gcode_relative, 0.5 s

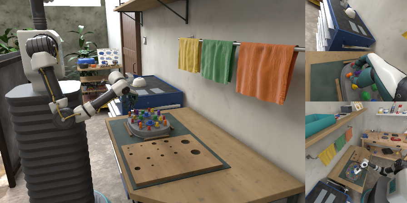R 405 -93 107, 5 5 -100, 65 76 7, 24, tips 17 28 125, 24 68 126, 7 67 125, -10 40 66, -22 39 60. Base. Camera 234 -1315 535, 24 92 -31, 97 -25 -2

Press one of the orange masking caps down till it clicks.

G91 G1 X0.0 Y0.0 Z0.0 A0.0 B0.0 C0.0 S26.1
M100 (thumb) 26.9 68.0 -48.7
M100 (index) 1.5 62.0 -27.6
M100 (middle) -1.8 72.8 -17.9
M100 (ring) -7.7 104.4 30.2
M100 (little) -20.2 80.3 29.2
